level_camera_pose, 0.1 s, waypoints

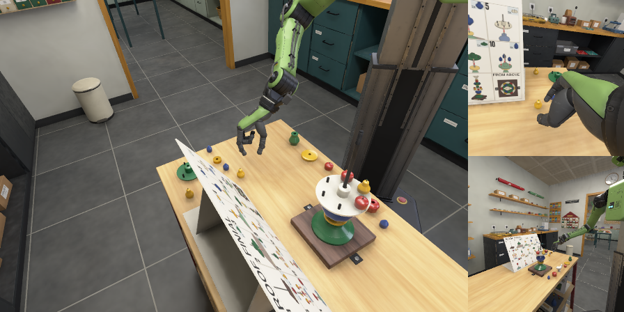R 13 548 620, 1 91 -41, -100 1 -1, 18, tips 15 24 124, 15 70 125, 6 44 74, -10 41 66. Camera 1403, -5 67 74, 100 8 0
R503637405501591459400501499018t500500500i500500500m500500500r500500500

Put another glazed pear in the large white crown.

R496641410499592460400500503018m501500499
